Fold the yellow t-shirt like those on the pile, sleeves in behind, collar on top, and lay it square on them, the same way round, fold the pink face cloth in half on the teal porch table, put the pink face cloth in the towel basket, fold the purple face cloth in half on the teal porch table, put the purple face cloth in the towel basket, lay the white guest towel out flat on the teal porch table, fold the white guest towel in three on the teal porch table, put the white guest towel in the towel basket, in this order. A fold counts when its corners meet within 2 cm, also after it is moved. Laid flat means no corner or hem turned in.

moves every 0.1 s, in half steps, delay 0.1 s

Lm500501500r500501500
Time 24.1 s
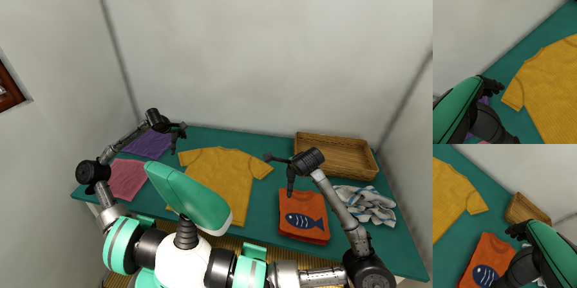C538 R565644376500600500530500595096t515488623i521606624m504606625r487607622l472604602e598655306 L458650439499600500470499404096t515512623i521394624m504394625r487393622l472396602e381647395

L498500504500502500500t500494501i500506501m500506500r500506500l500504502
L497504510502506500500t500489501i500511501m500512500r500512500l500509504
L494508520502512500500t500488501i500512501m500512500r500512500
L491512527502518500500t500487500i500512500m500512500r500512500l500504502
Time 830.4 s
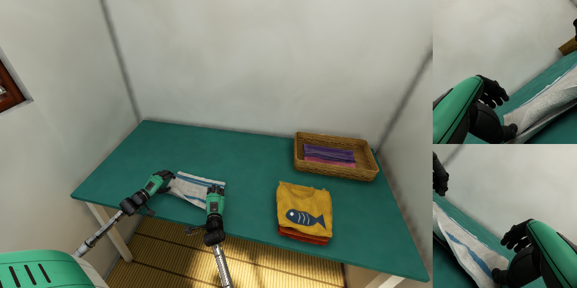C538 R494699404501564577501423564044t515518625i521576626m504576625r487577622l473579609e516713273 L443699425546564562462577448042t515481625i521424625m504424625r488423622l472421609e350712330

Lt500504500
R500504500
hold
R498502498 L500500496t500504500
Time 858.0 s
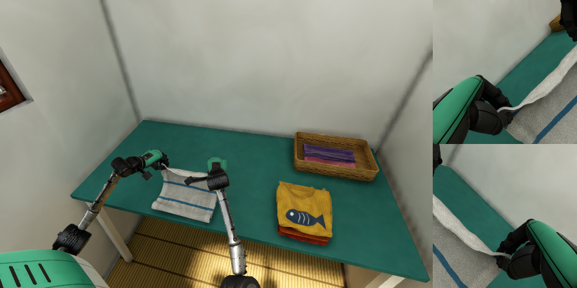C538 R497672415498592540495460592000t515539624i522554626m504554625r487548622l472551609e516680303 L441672426522592533449540423000t515460623i521446625m504447625r488452622l472450610e366688349

R503510510498500500500 L503510510498500500500
R503506506 L501508506
R502502502
L500500500
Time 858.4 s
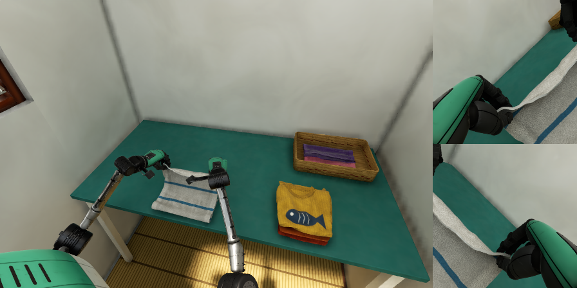C538 R497673417498592539495461592000t515539624i522554626m504554625r487548622l472551609e515680303 L442674428522592532449539423000t515460623i521446625m504447625r488452622l472450610e367688349

hold
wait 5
R498496496 L498496498
R497492492 L497494494e492496501
R495488488502500500500 L497490490
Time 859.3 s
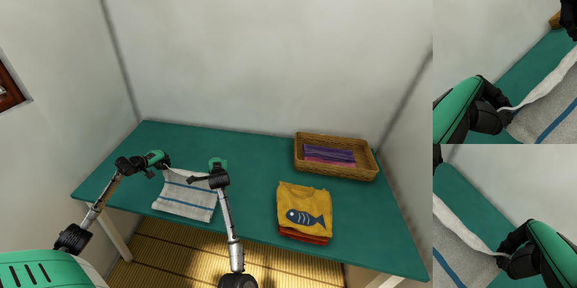C538 R497673416498592539495461592000t515539624i522554626m504554625r487548622l472551609e515680303 L442673428522592532449539423000t515460623i521446625m504447625r488452622l472450610e366688349

R495486484 L495488486502500500500
R496484478502500500500 L496486482
R492482475502500500500 L494484479502500498500
R492480475502500500500 L494482479
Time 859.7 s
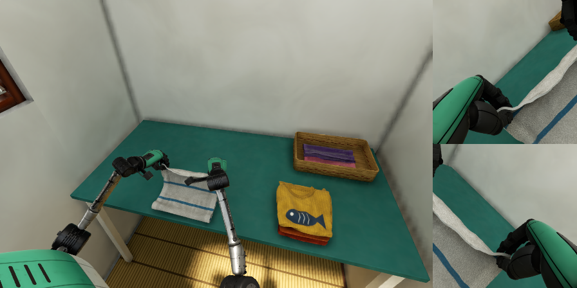C538 R496670412498591541496459591000t515539624i522554626m504554625r487548622l472551609e517681301 L441670424522591534450540424000t515460623i521446625m504447625r488452622l472450610e365688349

R492478475502500500500 L494482479
R492478475502500500500 L494480477502500500500
R492480475502500500500 L494480479
R492480475502500500500 L494480479502500498500
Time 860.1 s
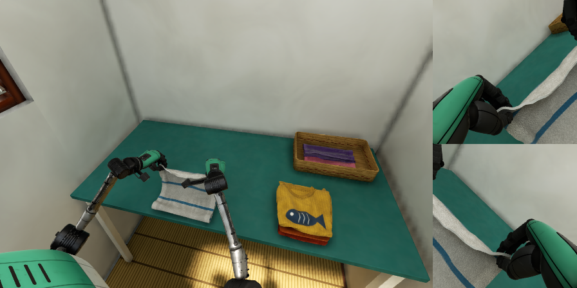C538 R495666407498591542496458591000t515539624i522554626m504554625r487548622l472551609e519681299 L440667420522591535450542424000t515460623i521446625m504447625r488452622l472450610e363688349

R492480475502500500500 L494480479502500498500
R492478475502500500500 L494482479502500498500
R494478475502500500500 L494480479502500498500
R494478477504500500500 L494480477502500498500
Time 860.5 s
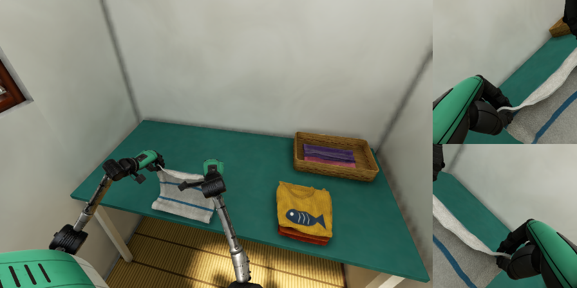C538 R493661401498590544496456590000t515539624i522554626m504554625r487548622l472551609e521681297 L438662415524590537451544425000t515460623i521446625m504447625r488452622l472450610e362689348

R494480477504500500500e513496489 L494480477504500498500
R492478475504500500500 L494480479
R492476475504500500500 L494480479502500498500
R492478477504500500500 L494478479502500496500
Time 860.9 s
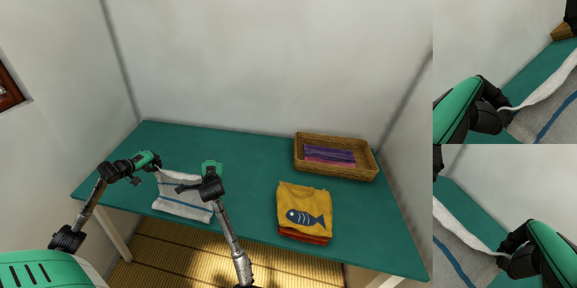C538 R492657397498588547496453588000t515539624i522554626m504554625r487548622l472551609e523681295 L437659412525589539451546426000t515460623i521446625m504447625r488452622l472450610e361688348

R494480477504500500500 L496480480504500496500
R494482479 L496482482
R496482482502500500500 L495484484502500500500
R497486488 L497486488502500498500
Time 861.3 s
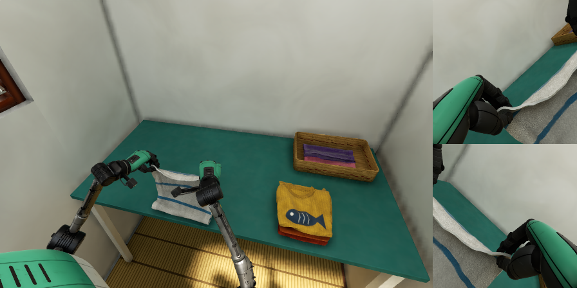C538 R491653393498587549496451587000t515539623i522554626m504554625r487548622l472551609e524680294 L436655408526587541452549427000t515460623i521446625m504447625r488452622l472450610e360688348

R497490492502500500500 L499490492
R498494496 L498496496
hold
hold
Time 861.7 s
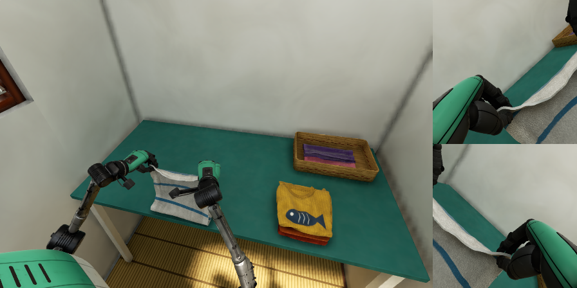C538 R490651391498587550497450587000t515539623i522554626m504554625r487548622l472551609e525680294 L436653406527587542453550427000t515460623i521446625m504447625r488452622l472450610e360688348

hold
R500502502 L500500504
R501504506 L501504508
R503510512498498500500 L503508512500500502500
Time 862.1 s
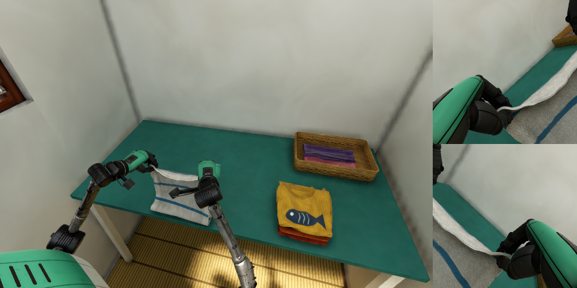C538 R490651392498587550497450587000t515539623i522554626m504554625r487548622l472551609e524680294 L436654407527587542453550427000t515460623i521446625m504447625r488452622l472450610e360688348

R505512516 L505514514498500502500
R504514518496500500500 L506516519498500502500
R506518521 L506518523498500502500
R506520523498500500500 L506518523498500502500
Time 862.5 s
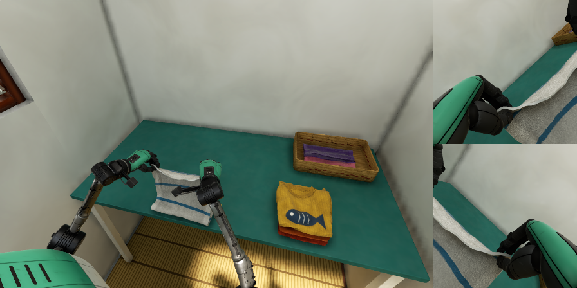C538 R491654395498588548496452588000t515539623i522554626m504554625r487548622l472551609e523681295 L437657411526588540452548427000t515460623i521446625m504447625r488452622l472450610e361689348

R506522523496500500500 L506520523498500502500
R506520523 L506520523498500502500
R506518523498500500500 L506520523498500502500
R506520523496500500500 L506520523498500502500
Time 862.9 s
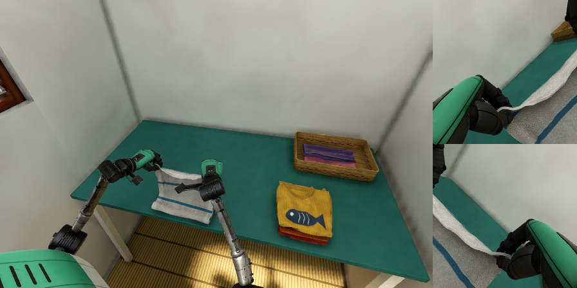C538 R493659400498589546496454589000t515539623i522554626m504554625r487548622l472551609e521681297 L438661416525589538451546426000t515460623i521446625m504447625r488452622l472450610e362689348

R506520523 L506520523498500502500
R506520523496500500500 L506520521498500502500
R506520521496500500500 L506520521498500502500
R506520521 L506522521496500502500
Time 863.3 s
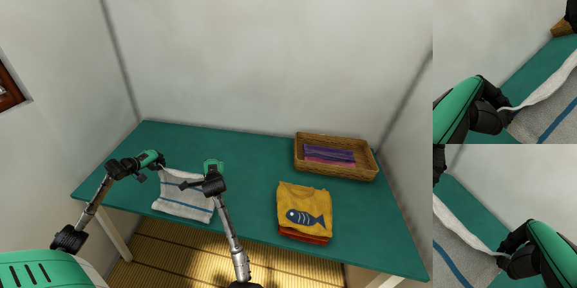C538 R494664405498590543496457590000t515539623i522554626m504554625r487548622l472551609e520681299 L440666420523590537450544425000t515460623i521446625m504447625r488452622l472450610e363689348

R506520521498500500500 L506522521
R506522521496500500500 L506520521498500502500
R506520521496500500500 L504522522
R506518519 L504518518498498502500
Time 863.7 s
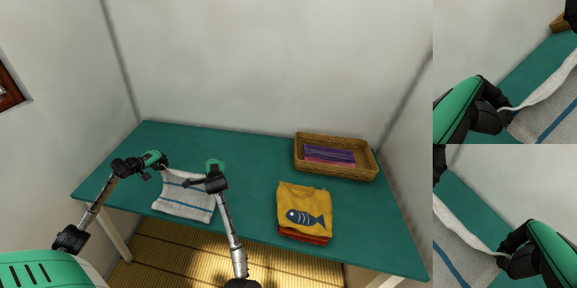C538 R495669410498591541495459591000t515539623i522554626m504554625r487548622l472551609e518681301 L441671425522591534450541424000t515460623i521446625m504447625r488452622l472450610e365689349

R505514514498500500500 L505516514
R503512510 L503510510
R501506508 L501508508
hold
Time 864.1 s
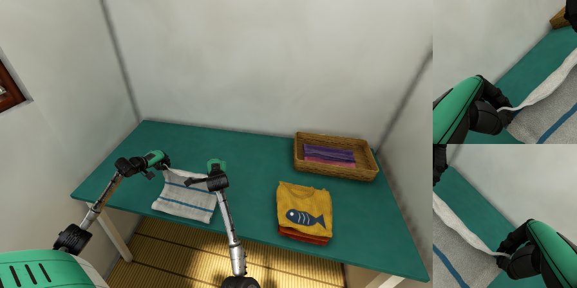C538 R496672413498592539495461592000t515539623i522554626m504554625r487548622l472551609e516681302 L442674428521592534450540423000t515460623i521446625m504447625r488452622l472450610e366689349

R500500500
hold
L500500498498500502500
hold
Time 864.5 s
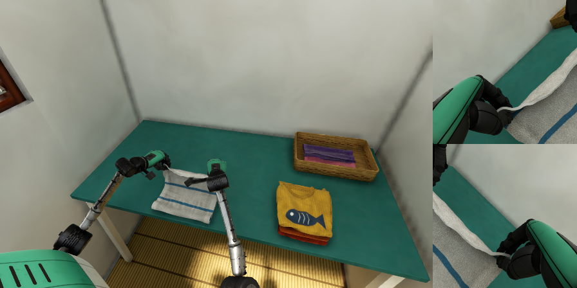C538 R496672414498592539495460592000t515539623i522554626m504554625r487548622l472551609e516681302 L442675429521592533450539423000t515460623i521446625m504447625r488452622l472450610e366688349

hold
L500498500
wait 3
R498500496 L498502496
R499504492498500500500 L497504492
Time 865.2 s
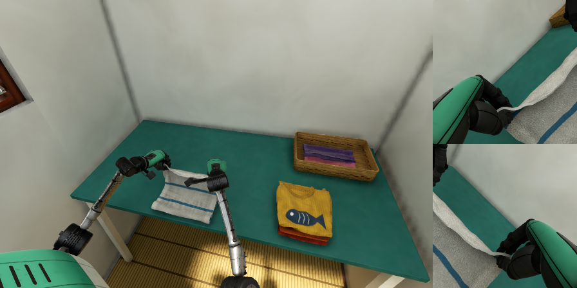C538 R496672413498592539495460592000t515539623i522554626m504554625r487548622l472551609e516681301 L442675428521592533450539423000t515460623i521446625m504447625r488452622l472450610e367688349

R497508486 L495506488
R496510482 L495506484500502500500
R494512477498500500500 L496510480498502500500
R494516477 L494514477
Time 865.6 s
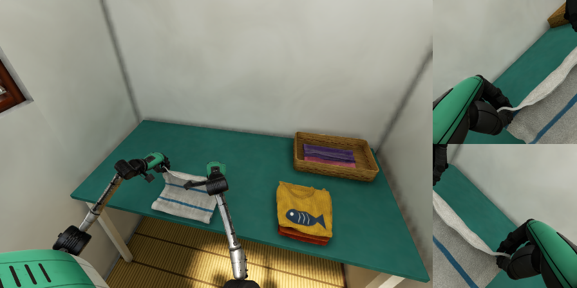C538 R495675410498592538495462592000t515539623i522554626m504554625r487548622l472551609e518684299 L441677425521592532449539423000t515460623i521446625m504447625r488452622l472450610e365691348

R494518475498500500500 L494516477
R494520475 L494518477498500502500
R492518477498500500500 L494518479
R492520477496500500500 L494518479e481512492
